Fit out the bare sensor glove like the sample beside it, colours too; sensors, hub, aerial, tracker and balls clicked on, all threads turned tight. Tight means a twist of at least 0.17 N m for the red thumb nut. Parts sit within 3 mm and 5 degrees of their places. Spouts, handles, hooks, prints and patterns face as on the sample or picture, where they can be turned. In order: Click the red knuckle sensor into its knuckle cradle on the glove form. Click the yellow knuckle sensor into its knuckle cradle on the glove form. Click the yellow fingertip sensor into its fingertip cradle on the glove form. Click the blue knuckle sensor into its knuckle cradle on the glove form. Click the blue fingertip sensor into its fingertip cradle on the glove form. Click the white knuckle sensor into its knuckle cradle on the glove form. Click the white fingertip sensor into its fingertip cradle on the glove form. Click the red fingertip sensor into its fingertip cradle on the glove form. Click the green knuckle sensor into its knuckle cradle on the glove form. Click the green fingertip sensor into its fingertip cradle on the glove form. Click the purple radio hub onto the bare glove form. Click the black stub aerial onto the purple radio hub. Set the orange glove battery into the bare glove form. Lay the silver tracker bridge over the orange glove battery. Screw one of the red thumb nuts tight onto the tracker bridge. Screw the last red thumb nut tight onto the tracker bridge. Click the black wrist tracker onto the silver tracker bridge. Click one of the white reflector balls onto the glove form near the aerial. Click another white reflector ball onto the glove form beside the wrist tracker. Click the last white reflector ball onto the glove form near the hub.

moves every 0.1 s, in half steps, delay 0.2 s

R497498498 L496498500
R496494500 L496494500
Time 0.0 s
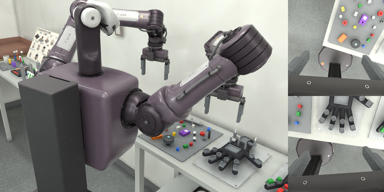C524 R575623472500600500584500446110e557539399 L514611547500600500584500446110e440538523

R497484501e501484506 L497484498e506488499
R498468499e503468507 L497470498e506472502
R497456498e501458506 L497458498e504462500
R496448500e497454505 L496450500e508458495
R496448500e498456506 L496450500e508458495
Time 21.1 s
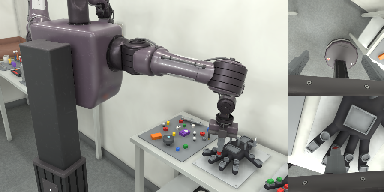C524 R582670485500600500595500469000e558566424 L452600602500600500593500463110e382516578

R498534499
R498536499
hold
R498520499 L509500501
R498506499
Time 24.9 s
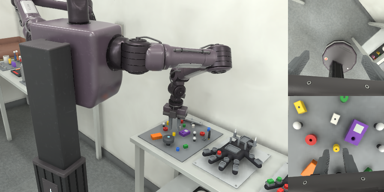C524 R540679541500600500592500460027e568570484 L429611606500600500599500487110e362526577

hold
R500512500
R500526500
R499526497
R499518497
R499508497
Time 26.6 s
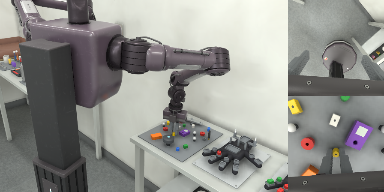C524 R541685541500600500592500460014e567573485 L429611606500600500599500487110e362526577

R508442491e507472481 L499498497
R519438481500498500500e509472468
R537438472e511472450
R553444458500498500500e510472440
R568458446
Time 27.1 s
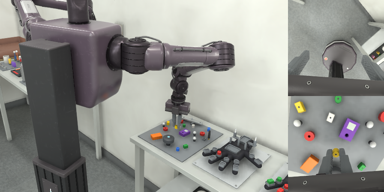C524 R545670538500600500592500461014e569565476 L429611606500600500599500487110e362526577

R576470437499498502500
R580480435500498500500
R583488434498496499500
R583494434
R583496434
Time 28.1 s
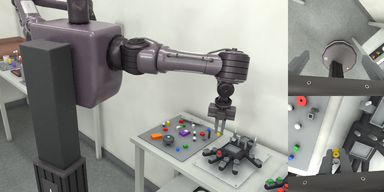C524 R590662503500600500594500466014e566564440 L429611606500600500599500487110e362526577

R579504437500498500500
R573506442
R561510449499498497500
R547516461499498497500
R532520473e508496522 Le503500502
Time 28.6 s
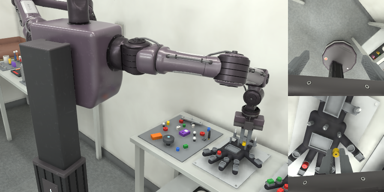C524 R612664487500600500595500467014e565565438 L430611606500600500599500487110e362526577

R516522486
R505520496
R497514498500498500500
hold
hold
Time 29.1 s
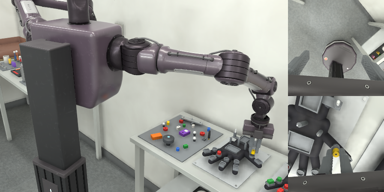C524 R616670483500600500595500468014e566565441 L429611606500600500599500487110e362526577

hold
hold
R497496501
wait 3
R496502500
R496506500
R496508500
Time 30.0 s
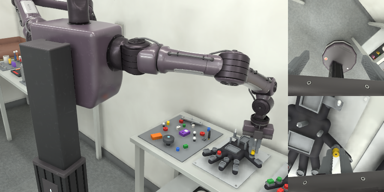C524 R616670484500600500595500469014e566565441 L429611606500600500599500487110e362526577

R496508500
R498506499
R497504501
hold
hold
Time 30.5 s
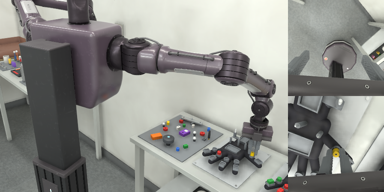C524 R616672483500600500595500468014e566565442 L429611606500600500599500487110e362526577

hold
R498502499500502500510
R498502499500502500506
R498502499500500500500
hold
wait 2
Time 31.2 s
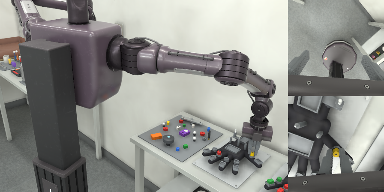C524 R616672484500600500595500468020e567565442 L429611606500600500599500487110e362526577

R496490500
R496480500
R497478498
hold
R498496499
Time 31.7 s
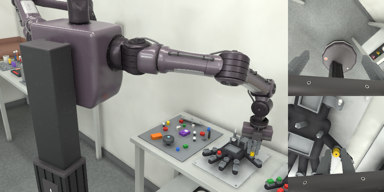C524 R616670484500600500595500468020e566565441 L429611606500600500599500487110e362526577

R498498499500500500481
hold
R496496500
hold
hold
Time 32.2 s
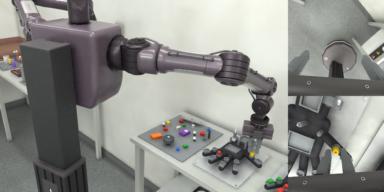C524 R616670483500600500595500468017e566565440 L430611606500600500599500487110e362526577

R498498499
R498500499
R498506499
R497512501
R496520500
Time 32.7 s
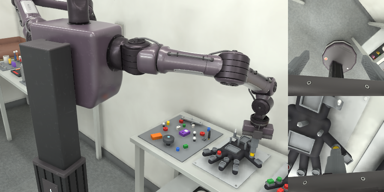C524 R616670483500600500595500468000e566565441 L429611606500600500599500487110e362526577

R497532498
R497536498
R498532496
R497518498
R497504498
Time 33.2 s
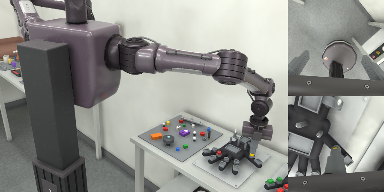C524 R616671483501600500595499468000e567565443 L428611606501600500599499487110e363526577

R497500498
hold
hold
hold
R494480501
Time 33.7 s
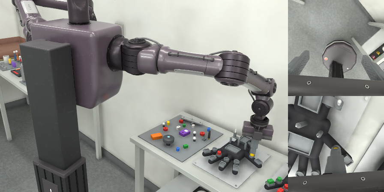C524 R616671483500600500595500468000e566565441 L429611606500600500599500487110e362526577

R490462505
R476458523500498500500
R461464539500496500500
R448472552
R439480561500498500525
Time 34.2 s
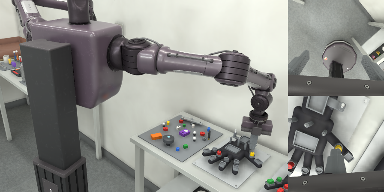C524 R613664487500600500595500469000e565564438 L430611606500600500599500487110e362526577

R432488568500496500500
R429492573500496500500
R426496574500496500500
R427496577500496500500
R425498576500496500500
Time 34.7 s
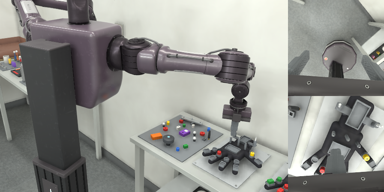C524 R596660505500600500596500472009e567563444 L429611606500600500599500487110e362526577

R425498576502496501500
R425498576502496501500e511494569 Le503500502
R428498575500496500500e511492576
R428498575500496500500e503498580
R425500576500496500500e501502584
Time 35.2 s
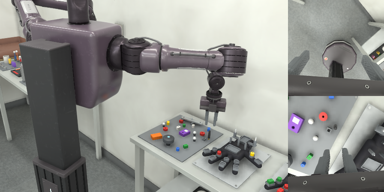C524 R575660527500600500597500476025e570562461 L429611606500600500599500487110e362526577

R426500574500496500500e498502584
R428500575502496501500e492504586
R428502575502496501500e484506587
R429508573500496500500e476512592
R430518572500496500500e470516588
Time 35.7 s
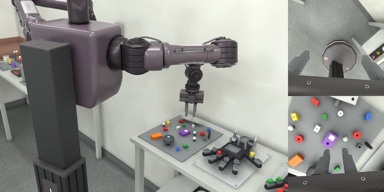C524 R555661548500600500598500479025e568563483 L429611606500600500599500487110e362526577

R434526569502496501500e465520587
R444538557502496501500e464524574
R458546542500496500500
R475548524
R488546511503498499500
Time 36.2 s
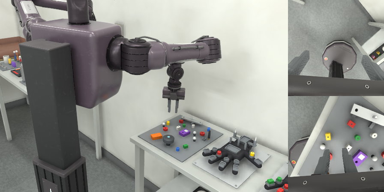C524 R538668567500600499599500483025e559569504 L429611607500600500599500487110e362526577

R496536502
R499526497
R500514496
R501504498500500500500
R501498498
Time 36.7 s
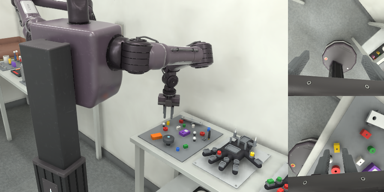C524 R535679569500600500599500484025e556574507 L429611606500600500599500487110e362526577

hold
hold
hold
R502498497
hold
hold
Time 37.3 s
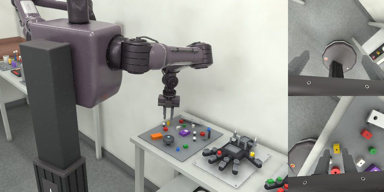C524 R535679569500600500599500484025e556574507 L429611606500600500599500487110e362526577

hold
R500512496500502500500
R500526496
R500526496500502500500
R499518497
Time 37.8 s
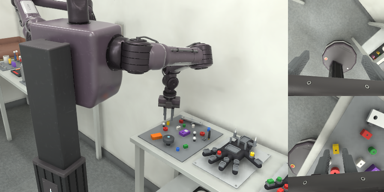C524 R536682569500600500599500483025e556576507 L429611606500600500599500487110e362526577

R499508497
R499502497
hold
R499498497500500500475
hold
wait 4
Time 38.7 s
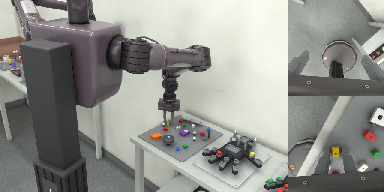C524 R536684569500600500599500483025e555577508 L429611606500600500599500487110e362526577

hold
hold
hold
hold
R499480497
R502458497500498500500
